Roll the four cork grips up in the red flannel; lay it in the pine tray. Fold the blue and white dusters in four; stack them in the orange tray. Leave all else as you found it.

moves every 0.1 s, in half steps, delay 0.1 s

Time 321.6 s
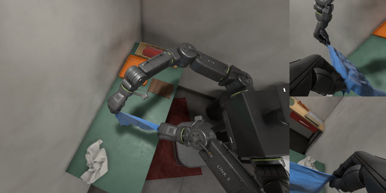C567 R470662298480597483429474435000t513532606i519541605m507540607r490538602l477540592e545647364 L524663276490599503593510464000t515467606i517456606m507458607r489462602l477460592e577606201

R458524477 L465522481
R448530471 L457530475500500498500
R441534465 L449534471
R438536466 L448536471500500498500
R447538474 L456540479e509500488
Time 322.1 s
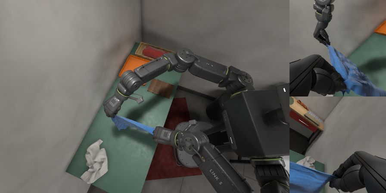C567 R464667294481597483429474435000t513532606i519541605m507540607r490538602l477540592e542650357 L518667272491600503593510464000t515467606i517456606m507458607r489462602l477460592e574609199

R455544489 L466546489500500498500
R472550503 L482554508
R486558517 L493558521
R495560530 L503560532
R501560537500500498500 L509560539500502498500
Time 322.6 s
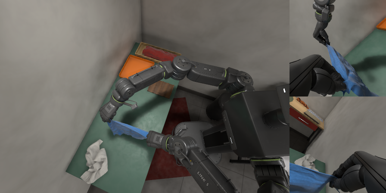C567 R459676292481597483429474435000t513532606i519541605m507540607r490538602l477540592e540655351 L512676271491600503593509464000t515467606i517456606m507458607r489462602l477460592e569613200

R505558545503498497500e531500590 L511558546499504498500e498484534
R508556549 L514558551e496484540
R509554554503498495500 L516556553499506498500e496486542
R511554554503500495500 L519556556
R511554554503500495500 L519554556501506496500
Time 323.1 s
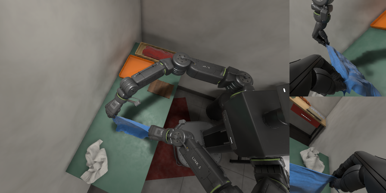C567 R462688301482597484429476434000t513532606i519541605m507540607r490538602l477540592e542660361 L515688280492600503592508462000t515467606i517456606m507458607r489462602l477460592e563615209

R511554554503500495500 L519554556501506496500e482510533
R511556554503500495500 L518556554499506496500e472530522
R511556554503500495500 L518556554499506498500e465548516
R511556554503500495500 L518556554499506498500e462560513
R513556555505498495500 L517554556500506498500e468552521
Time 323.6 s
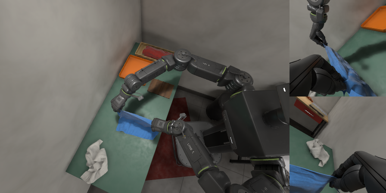C567 R466698312484598486428479434000t513532606i519541605m507540607r490538602l477540592e546664370 L519699291494600502591506459000t515467606i517456606m507458607r489462602l477460592e556623216

R513554555505498495500 L519554556501506496500
R513552555506498493500 L520552554501506496500
R512550552504500493500 L520552554499508496500
R512548552506500493500 L518550552499508496500
R512550552506500493500 L518550552499510496500
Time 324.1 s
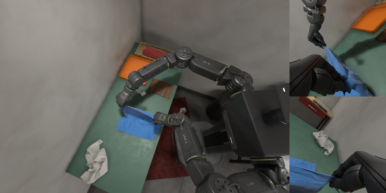C567 R470709323488599489428484433000t513532606i519541605m507540607r490538602l477540592e551668377 L524709302495600502589505455000t515467606i517456606m507458607r489462602l477460592e549634223

R512548552506500493500 L518548552499510496500
R512548550506500491500 L518550552499510496500e492526550
R510548550506500491500 L518548552499510496500e491538545
R510548550506500491500 L518550552499510496500e488552538
R510550552506500491500 L518548552499510496500e490558539
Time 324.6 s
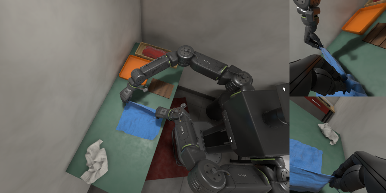C567 R474718334492599493427489433000t513533605i519541605m507541607r490538602l477540592e555671382 L528718312498600501586503450000t515467606i517456606m507458607r489462602l477460592e546643232

R512546552508500492500 L518548552499508496500e493560537
R512544552508500492500 L518544552499508498500e495564536
R510540550509498490500 L519542550499508498500e499564539
R508538549509500488500 L517538547e501562537
R509536548512500486500 L517538547500506498500e505556538
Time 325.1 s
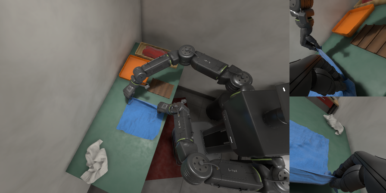C567 R478727344497600498426497432000t513533605i519541605m507541607r490538602l477540592e558674385 L532727323499600500583501445000t515467606i517456606m507458607r489462602l477460592e544658239

R509536546512500486500e534482537 L518536546500506498500e507556537
R506532541511500488500 L515532541500508500500e508546533
R503524532508500492500 L511526531e508534527
R499516520 L507518520e506518518
hold
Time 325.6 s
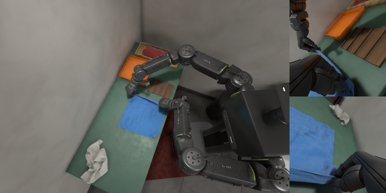C567 R482733353505600505427507433000t513533605i519541605m507541607r490538602l477540592e558674386 L535733331499600500581501442000t515467606i517456606m507458607r489462602l477460592e545670244

hold
hold
hold
R487498495500498498500 L495500495
R484494488 L493496488499498498500e498500491
R480488474500496498500 L489490479e497504481
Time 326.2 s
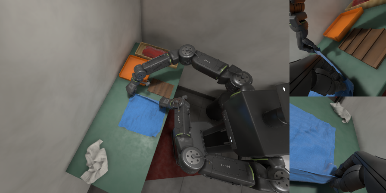C567 R482734354506600506427508433000t513533605i519541605m507541607r490538602l477540592e558674386 L536734333499600500581501441000t515467606i517456606m507458607r489462602l477460592e545672245

R478484466 L488486472499496496500e495492478
R475480461500496498500 L485484468501496496500e493476478
R473478460500496498500 L486484466500494498500e493470478
R473478458500494500500 L484482465500494498500
R472476456500494500500 L482480463499494498500
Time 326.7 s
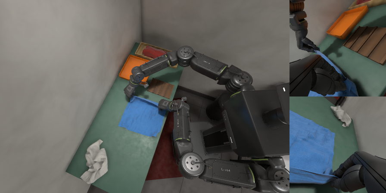C567 R480731347507600506428509431000t513533605i519541605m507541607r490538602l477540592e555673382 L534731327500600500583500444000t515467606i517456606m507458607r489462602l477460592e544672239

R472476454 L481480460499494498500
R470476454500496500500 L481478458499494498500
R470476454500496500500 L480478456499492498500
R468478453500496500500 L480478454500492498500
R468480453500496500500 L480484454500492500500
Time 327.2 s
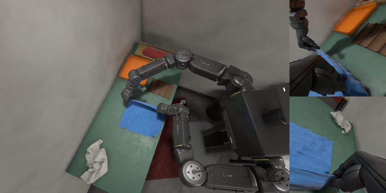C567 R476726338506600506431509428000t513533605i519541605m507541607r490538602l477540592e551672377 L530726319501600500585500448000t515467606i517456606m507458607r489462602l477460592e543669232

R469486451500496498500 L480488454500494500500
R469492451500496500500 L478496455498494500500
R468500455500496500500 L478502455499494498500e500476465
R465504456e500480502 L478506455499494498500
R465508458 L478510455499494498500
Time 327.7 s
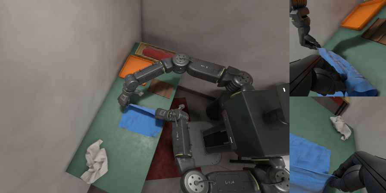C567 R472723328506600507433509427000t513533605i519541605m507541607r490538602l477540592e546671369 L527723310500600500588500452000t515467606i517456606m507458607r489462602l477460592e544667223

R463510458502498500500 L480512456500494498500
R463516460 L480518454500492498500
R460522461 L480524454500492498500
R457526467 L480528456498490500500
R454528470 L480532456498490500500
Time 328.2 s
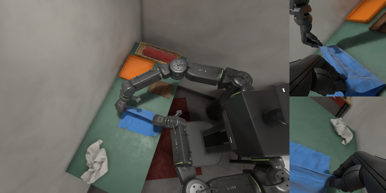C567 R468725319506600507434509425000t513533605i519541605m507541607r490538602l477540592e542673359 L523725301501600501590500457000t515467606i517456606m507458607r489462602l477460592e544667216

R449530475 L481532458498490500500
R447532483 L481534458500492498500
R445536489504506501500 L483534461500492498500
R443536496 L482536463500492498500
R443538498503508503500 L483538467
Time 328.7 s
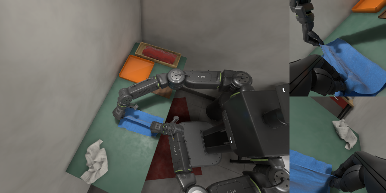C567 R465730309506600507437509423000t513533605i519541605m507541607r490538602l477540592e539677345 L519730292501600501593500463000t515467606i517456606m507458607r489462602l477460592e546670210

R445540499503506505500 L483538467498494500500
R448542518503512505500 L485536469498494500500
R479524435481498487500 L486532474
R449532531504512501500e499490529 L488526481500496498500e504496484
R454526518505506503500
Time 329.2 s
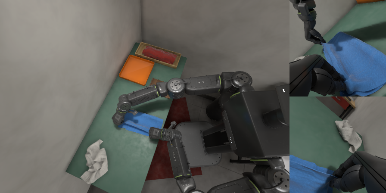C567 R464736301504600505439507421000t513533605i519541605m507541607r490538602l477540592e539680333 L517737285501600500594500467000t515467606i517456606m507458607r489462602l477460592e548673206

R472508462489494493500 L493510494500498500500
R455518524505506503500
R477494451484496488500
R435514572516516510500
R473500469486498490500
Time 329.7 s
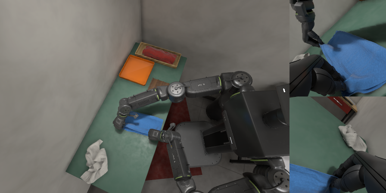C567 R465738296505600504441506419000t513533605i519541605m507541607r490538602l477540592e539681330 L516738284500600501595500468000t515467606i517456606m507458607r489462602l477460592e548673205

R432516582516516510500e493480587
R472504472488498489500
R434520583518518509500
R474506471488500489500
R434516576516516510500
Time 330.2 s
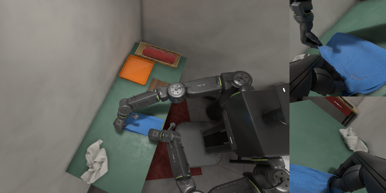C567 R466737294506600501443505418000t513533605i519541605m507541607r490538602l477540592e540680328 L516738284500600500595500468000t515467606i517456606m507458607r489462602l477460592e548673205

R472502471486500490500
R432516582516518510500e493482585
R472504472488500489500e497488520
R436526585517518506500e496484582
R474506471488500489500
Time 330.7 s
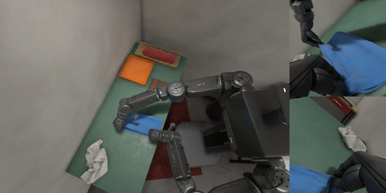C567 R465737296504600503442505419000t513533605i519541605m507541607r490538602l477540592e539680330 L516738284500600500595500468000t515467606i517456606m507458607r489462602l477460592e548673205

R433518580517518508500
R470500470488498491500
R430516584516518510500
R472502472488498491500
R433518580516518510500e493480587
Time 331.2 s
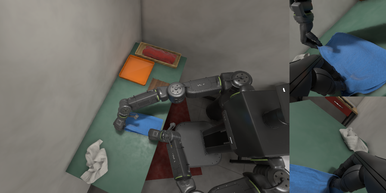C567 R466737294506600501443504418000t513533605i519541605m507541607r490538602l477540592e540681328 L516738284500600500595500468000t515467606i517456606m507458607r489462602l477460592e548673205

R473504469488498489500e499486522
R435520581517518508500e493482585
R474506471488500489500
R431514580516518510500
R472502471488498491500
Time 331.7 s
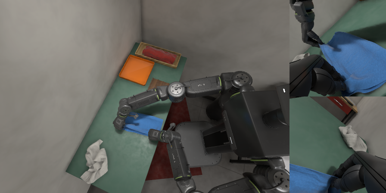C567 R465737296505600503442506419000t513533605i519541605m507541607r490538602l477540592e539680330 L516738284500600501595500468000t515467606i517456606m507458607r489462602l477460592e548673205

R430516582518518511500
R472504472488500489500
R432518582517518508500e496482583
R474504471486500488500e494488525
R435520581517516508500e495482585
